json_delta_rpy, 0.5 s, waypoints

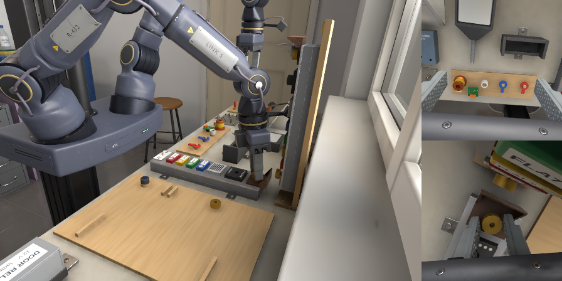R 582 -15 809, 15 0 -99, 51 -86 8, 29. L 461 245 1003, 0 0 -100, 0 -100 0, 110. Base. Camera 721 -601 1149, -38 83 -40, 90 43 3

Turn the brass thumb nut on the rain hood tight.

{"right": {"position": {"x": -0.2, "y": -0.8, "z": -0.3}, "rotation": {"roll": -8.4, "pitch": 5.3, "yaw": 65.9}}, "left": {"position": {"x": 0.0, "y": -0.1, "z": 0.0}, "rotation": {"roll": -0.1, "pitch": -0.2, "yaw": 0.0}}, "base": {"forward": 1.0, "left": -0.8, "turn_left": 0.0}}
